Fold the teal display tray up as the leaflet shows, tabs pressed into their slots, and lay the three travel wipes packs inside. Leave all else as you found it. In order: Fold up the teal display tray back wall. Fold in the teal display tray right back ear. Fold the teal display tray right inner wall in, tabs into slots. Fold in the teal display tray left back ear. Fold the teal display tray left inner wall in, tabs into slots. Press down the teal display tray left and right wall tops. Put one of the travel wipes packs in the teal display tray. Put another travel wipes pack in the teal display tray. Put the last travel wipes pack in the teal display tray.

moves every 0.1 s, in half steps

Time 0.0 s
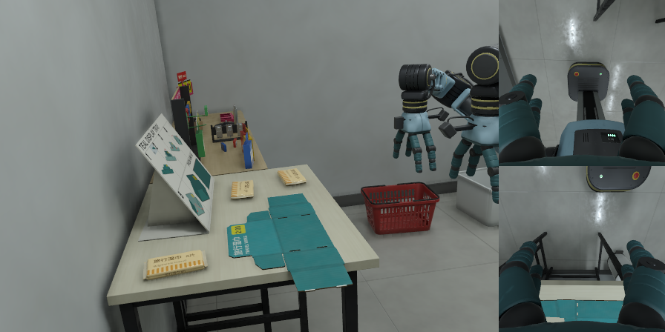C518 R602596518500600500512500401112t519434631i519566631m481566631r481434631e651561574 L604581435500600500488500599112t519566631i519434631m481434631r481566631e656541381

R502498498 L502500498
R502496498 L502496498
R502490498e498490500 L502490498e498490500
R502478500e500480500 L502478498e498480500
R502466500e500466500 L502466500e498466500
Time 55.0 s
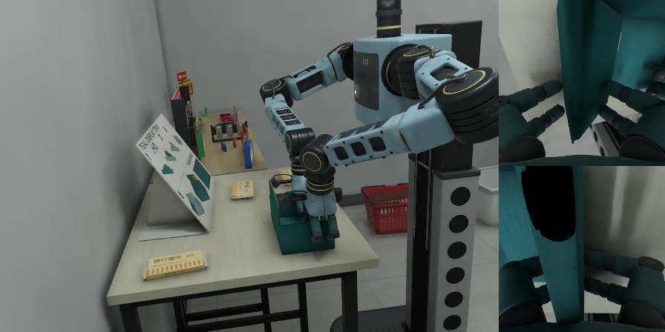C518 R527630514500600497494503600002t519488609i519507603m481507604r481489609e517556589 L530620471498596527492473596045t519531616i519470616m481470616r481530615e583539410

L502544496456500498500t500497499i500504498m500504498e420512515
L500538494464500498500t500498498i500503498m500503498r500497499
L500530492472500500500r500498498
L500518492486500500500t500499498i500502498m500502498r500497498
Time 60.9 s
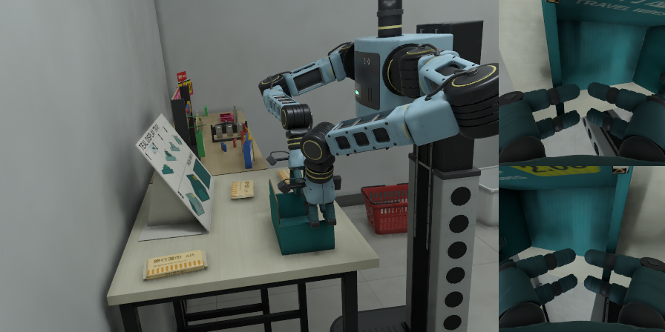C518 R527612505502595468491532594009t519486609i519511607m481510606r481487609e516553598 L529612474496595532492468594008t519514609i519490605m481490605r481514609e587537409

Ri500512509m500514510 Li500487512m500487512
Ri500512509m500514510 Li500486511m500486512
Ri500512508m500514509 Li500485511m500485512
Ri500512508m500514509 Li500485511m500485512
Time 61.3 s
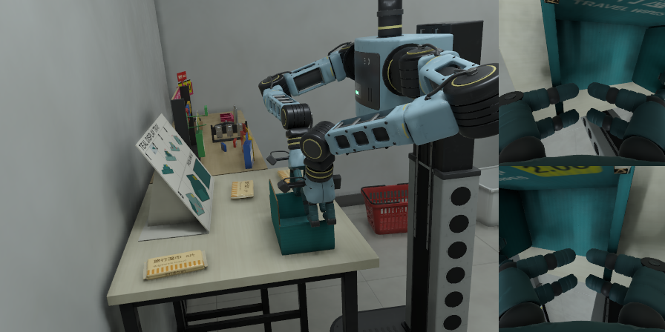C518 R527612505502595468491532594010t519486609i519512608m481512608r481487609e516553598 L529612474496595532492468594008t519514609i519489607m481489607r481514609e586537409

Ri500512508m500514509 Li500484511m500484512
Ri500513508m500515509 Li500484511m500484512
R502520502 L502520502i500483511m500483512
R502506504m500515509 L502506502
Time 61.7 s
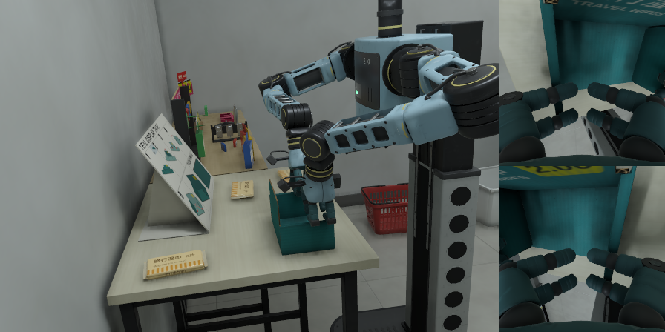C518 R527612505502595468491532594012t519486609i519514609m481513609r481487609e516553598 L529612474497595531492468595010t519514609i519487609m481487609r481514609e586537409

R502490504 L502490502i500483510m500483511
R502474506m500514508 L502476500i500484509m500484510
R498458510496506498500t500491500i500521503m500523504r500490500e496478514 L498458494504496500500t500509500i500475504m500475504r500509500
R488444518502518494500t500481507i500532504m500535504r500480507e494468518 L488442484496488496500t500519507i500465504m500464504r500519508
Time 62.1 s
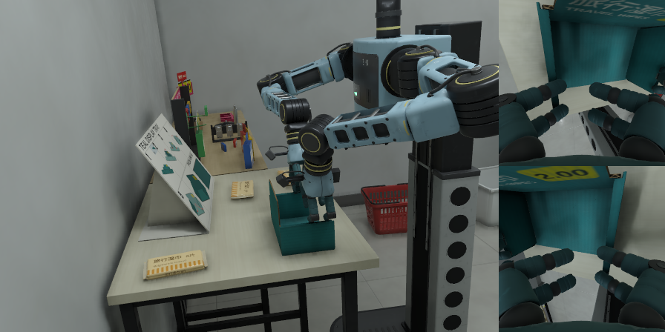C518 R526607505503594467493533594031t519481609i519529616m481529616r481482609e516552599 L529607474497594533491467594032t519518610i519470617m481470618r481518609e588537409

R476436530508534490500t500474518i500540513m500545511r500469522 L470430472488478494500t500526517i500455509m500455508r500530521
R454436544514552486500t500469520i500524514m500524513r500469520 L442432454482472490500t500531520i500478512m500479512r500529520
R432442553518562484500i500512509m500511508 L418440439480470490500i500490508m500490508
R412450559520566484500i500498504m500495504r500488504 L399452427480472490500i500505505m500505505r500513505
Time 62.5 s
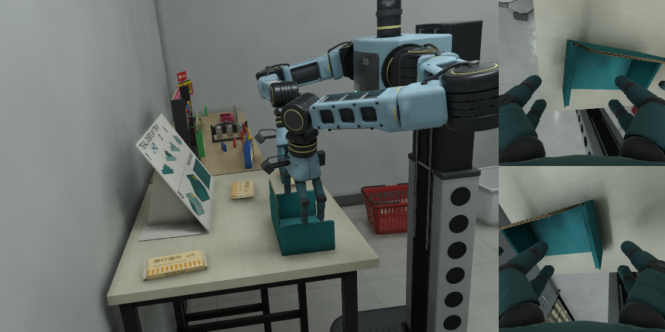C518 R518597512502597474523525594092t519448630i519557630m481558629r481450630e515545603 L519596465498597523475477594093t519551630i519442629m481442629r481548630e584535410

R397458563520566484500e498478514 L391462423480472492500t500504501r500507502e424484513
R389466565520566488500e498468518 L387468421482474494500
R385472567518564490500m500498501e498470514 L387474419482476496500
R381476567518562492500e498472506 L385478419482476498500
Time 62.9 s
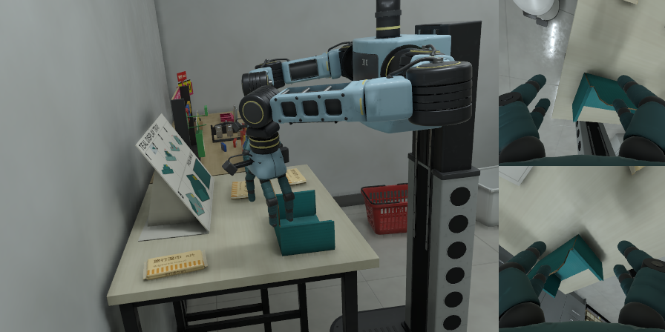C518 R499591523502599484558512581091t519447631i519554631m481554631r481447631e514540607 L500591452500599514460487591091t519553631i519446631m481446631r481553631e572532412

R379480567518562494500 L385482419482478498500
R377484565518560496500 L383484419480478500500
R377486563518560498500 L385486421482478500500
R382486559518560500500 L389486423484482500500
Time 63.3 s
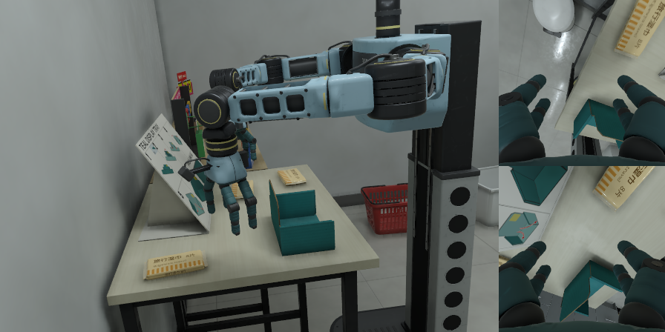C518 R478588534501600494583502556091t519447631i519554631m481553631r481447631e514537606 L480588438500600505449496586091t519553631i519446631m481446631r481553631e557530418

R390488555516554502500 L399486429488486502500
R404488549512538502500 L413488437492492502500
R424490539506522502500 L432490451
R456494524 L460494472
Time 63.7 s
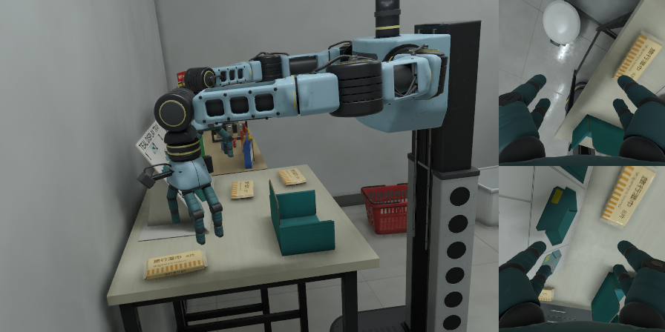C518 R462586542501600500593499537091t519447631i519554631m481553631r481447631e513534600 L465586428501600502445499583091t519553631i519446631m481446631r481553631e544530428

R482498512
hold
hold
hold
